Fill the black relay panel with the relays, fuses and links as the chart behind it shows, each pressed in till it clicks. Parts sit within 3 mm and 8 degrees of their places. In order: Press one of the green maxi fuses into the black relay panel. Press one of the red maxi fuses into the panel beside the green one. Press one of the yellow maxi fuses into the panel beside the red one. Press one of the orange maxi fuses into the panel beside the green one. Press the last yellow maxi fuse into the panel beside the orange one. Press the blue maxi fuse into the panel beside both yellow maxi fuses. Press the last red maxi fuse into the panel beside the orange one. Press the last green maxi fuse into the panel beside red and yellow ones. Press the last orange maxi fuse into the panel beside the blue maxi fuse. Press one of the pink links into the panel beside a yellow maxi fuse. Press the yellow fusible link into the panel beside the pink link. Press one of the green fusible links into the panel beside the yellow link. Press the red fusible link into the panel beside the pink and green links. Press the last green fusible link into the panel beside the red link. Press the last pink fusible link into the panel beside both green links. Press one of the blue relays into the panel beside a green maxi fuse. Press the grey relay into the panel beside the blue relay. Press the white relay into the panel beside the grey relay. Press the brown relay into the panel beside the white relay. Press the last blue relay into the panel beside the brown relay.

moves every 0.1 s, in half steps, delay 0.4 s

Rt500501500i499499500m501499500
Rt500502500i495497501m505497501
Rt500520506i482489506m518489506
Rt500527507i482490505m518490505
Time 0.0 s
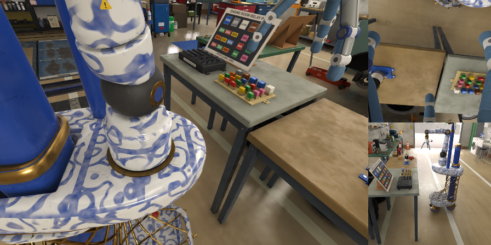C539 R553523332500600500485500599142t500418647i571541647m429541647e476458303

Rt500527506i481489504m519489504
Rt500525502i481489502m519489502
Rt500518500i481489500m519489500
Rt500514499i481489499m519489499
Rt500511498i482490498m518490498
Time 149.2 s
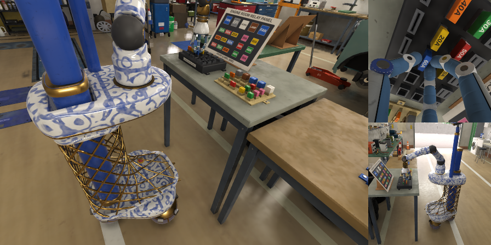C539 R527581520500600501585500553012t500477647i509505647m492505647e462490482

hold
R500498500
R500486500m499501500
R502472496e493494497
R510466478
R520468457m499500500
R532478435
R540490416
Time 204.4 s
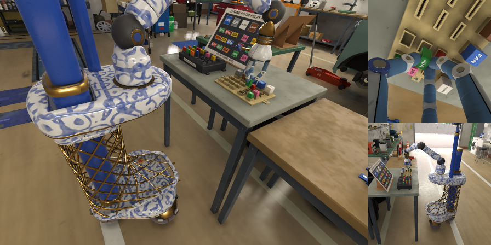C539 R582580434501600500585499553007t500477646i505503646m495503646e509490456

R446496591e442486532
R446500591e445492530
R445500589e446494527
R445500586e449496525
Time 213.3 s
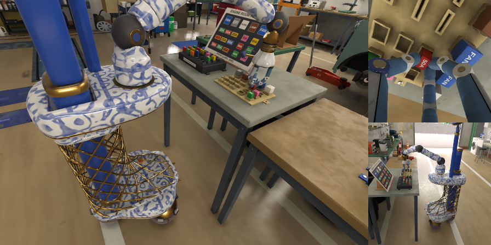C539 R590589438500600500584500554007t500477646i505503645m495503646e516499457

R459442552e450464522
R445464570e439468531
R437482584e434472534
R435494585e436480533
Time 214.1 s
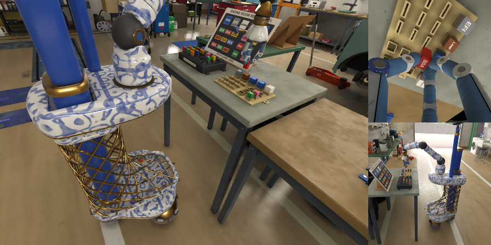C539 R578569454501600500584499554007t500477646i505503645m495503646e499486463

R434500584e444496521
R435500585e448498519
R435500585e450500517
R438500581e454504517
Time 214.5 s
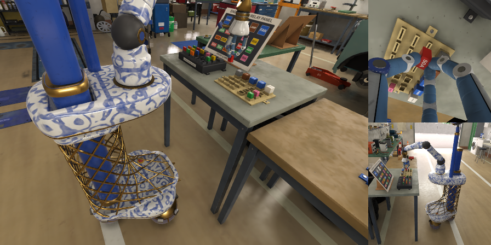C539 R565569470501600500584499554007t500477646i505503645m495503646e485483469

R440504578e458508517
R448512571e466510517
R459522554e477514519
R471532537
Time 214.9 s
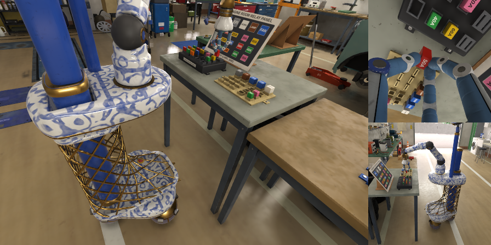C539 R549569491501600500584500554007t500477646i505503645m495503646e473483474

R486532518501500502500
R496526505
R499514498
hold
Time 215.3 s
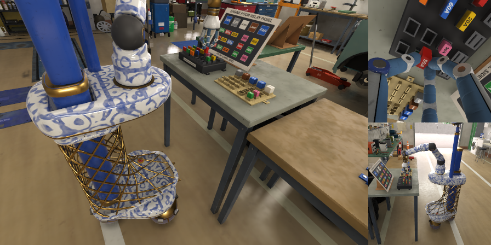C539 R537572506500600500584500554007t500477646i505503645m495503646e465485478

R500500500
hold
hold
hold
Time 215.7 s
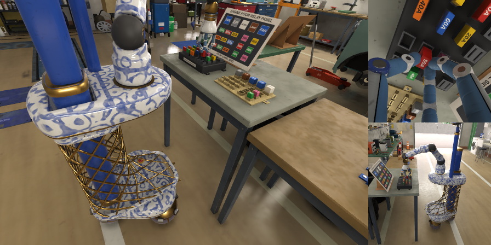C539 R535577508500600500584500554007t500477646i505503645m495503646e465487479

R502504499
R502510499
R500514500
R500516500
R500518500500502500500
R500522500
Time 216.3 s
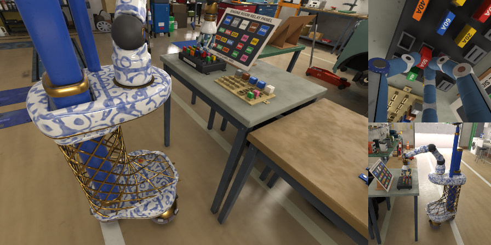C539 R535578508500600500584500554007t500477646i505503645m495503646e465487480

R500524500
R500526500
R500520500
R500518500m531482471
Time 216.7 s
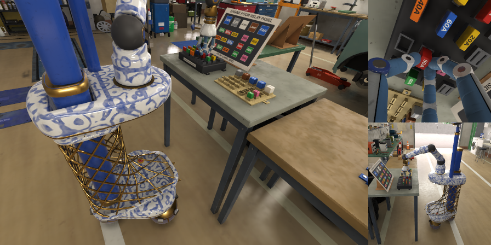C539 R535581508500600500585500553006t500477645i505503645m495503646e466488480

R500510500
R500502500
R500500500
hold
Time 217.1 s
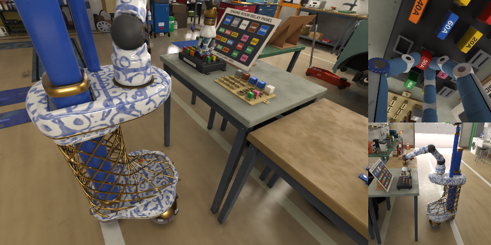C539 R535582508499600500585500553006t500478645i505503645m495503645e466489481

hold
R502498499t500521490i474485479m526485478
R503496501t500515494i481489486m519489486
Rt500511496i486492491m514491491
Rt500509497i489494493m511494493
Rt500507498i491495495m509495495
Rt500506498i493496496m507496496
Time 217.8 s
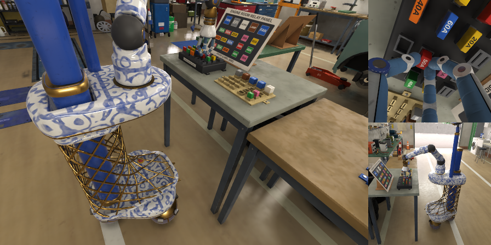C539 R535582508499600500585500553007t500477645i505503645m495503646e466489480

Rt500499500i501501500m499501500
Rt500499500
Rt500498500m499501500
Ri501501500m499501500
Rt500498500
Ri501501500m499501500
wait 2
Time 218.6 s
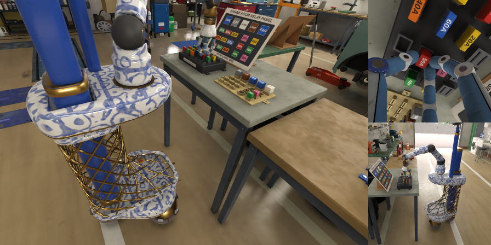C539 R536581508500600500585500553014t500473647i507504647m492504647e466489480

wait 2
R502484499
R502470496
R510464478e498486489
R520468457
R532478435
R541490418
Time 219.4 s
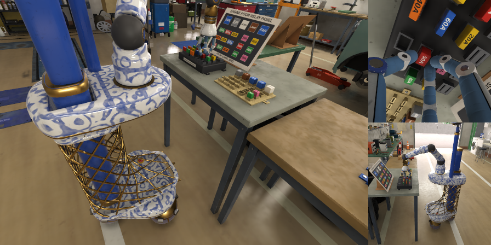C539 R536579508500600500585500553016t500471647i508505647m491505647e466488480

R544496409e531486478
R547498405e534490479
R548500404e540490477
R549500401499500498500e543492475
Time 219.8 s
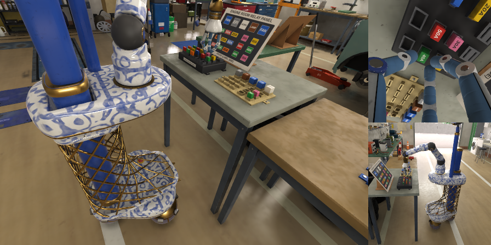C539 R540574499500600500585500553016t500471647i508505647m491505647e468484476

R547500402e545494474
R547498402e548498475
R548498404e552502474
R548500404e553504472
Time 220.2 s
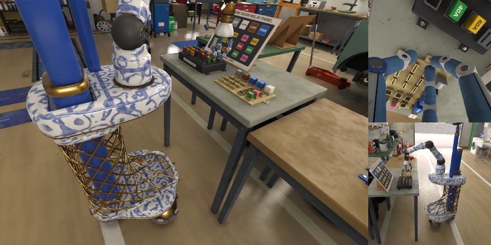C539 R552573476500600501585500553016t500471647i508505647m491505647e476481471

R548500404e554506469
R549500401e557510467
R548502404e556512465
R547504405e558516464
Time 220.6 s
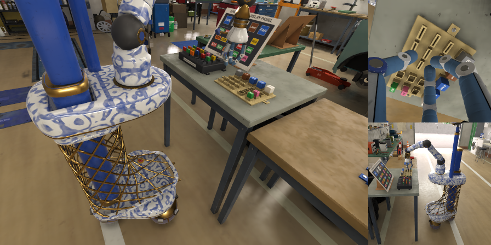C539 R563573455500600500585500553016t500471647i508505647m491505647e487480465

R544514411e558522464
R538528422501500497500e554526466
R527544445
R516552469
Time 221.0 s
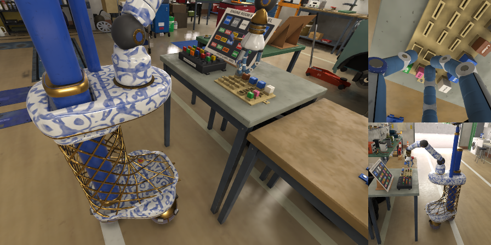C539 R573574434500600500585500553016t500471647i508505647m491505647e499482458

R505548485
R501540494
R500530500
R498522501
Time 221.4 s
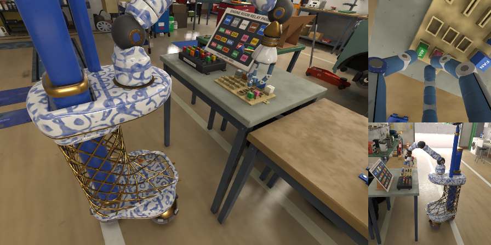C539 R580580420500600501585499553016t500471647i508505647m491505647e511488450

R498512501
hold
hold
hold
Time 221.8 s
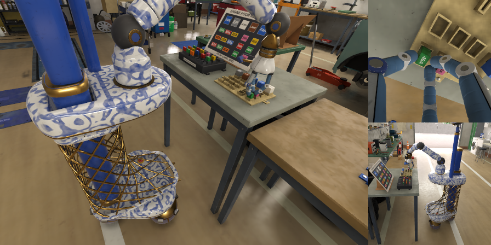C539 R581589418501600500585499553016t500471647i508505647m491505647e515492450

Rt500506500i496497500m505497500
hold
Rt500506500i496497500
R499500498t500506498i493496496m508495495
Rt500517492i480489485m520488484
Rt500527485i470483472m531482471
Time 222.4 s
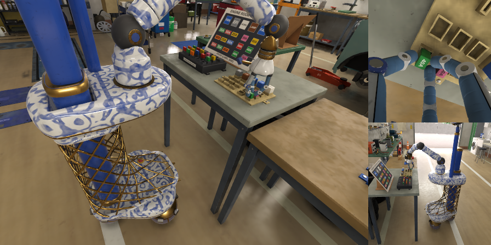C539 R581590418501600500585499553015t500472647i508505647m492505647e515492450

Rt500529484i468482469m532481468
R500496500t500529484i468481469m533481468
R500488500
R500476500
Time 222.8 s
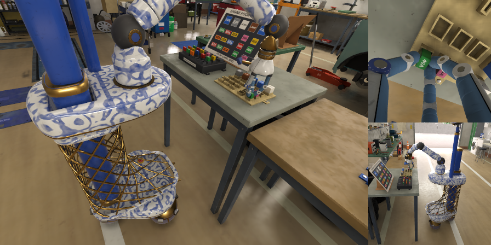C539 R581590418501600500585499553009t500476647i506503647m495503647e515492450

R500460500e488488503
R499444503
R492430517
R480424532
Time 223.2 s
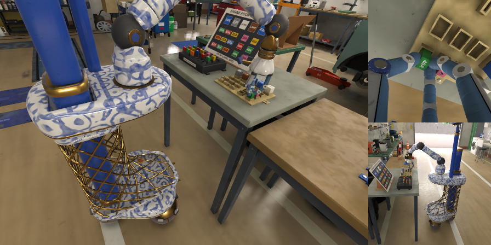C539 R581589418501600500585499553007t500477646i505503646m495503646e515492450

R464442556
R452466577499500503500e440472535
R448484590e437480542
R444496592e436482538
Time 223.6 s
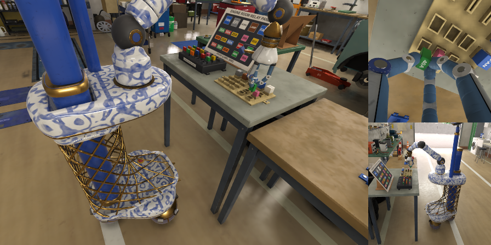C539 R580578420501600500585499553007t500477646i505503646m495503646e510487450

R443500590e437484532
R443500590e440488528
R446500591e440492526
R444500592e443494522
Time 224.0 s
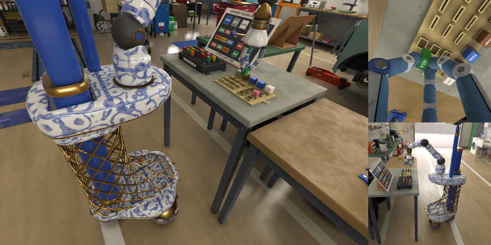C539 R572569432501600500585499553007t500477646i505503646m495503646e497480456

R444500592e444496521
R443500590e449498520
R445500589e451502519
R444500592499500503500e453506520
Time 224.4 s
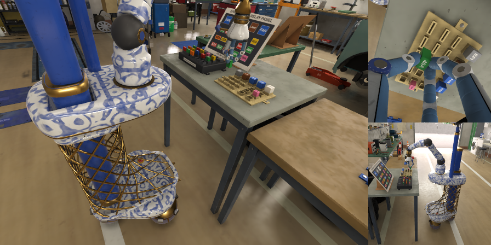C539 R558569455501600500585499553007t500477646i505503646m495503646e483477463

R444500592e455508519
R448500590e460510518
R450504586e462512519
R453512576e469514519
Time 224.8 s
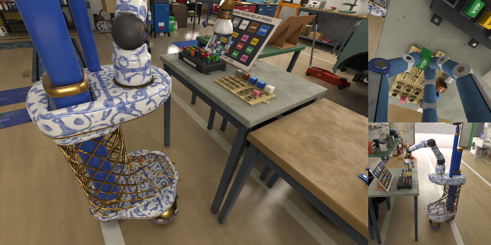C539 R546569474501600500585499553007t500477646i505503646m495503646e470476467

R463522558e479516520
R475532539e488518519
R488532519
R497526507
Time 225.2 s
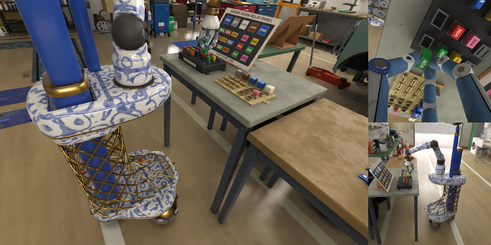C539 R535569492500600499585500553007t500477646i505503646m495503646e461479472

R500514500
hold
hold
hold
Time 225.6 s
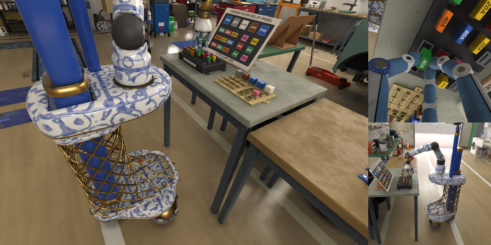C539 R528575503500600499585501553007t500477646i505503646m495503646e458483476

R500506500
R499512498
R499514498
R500514500
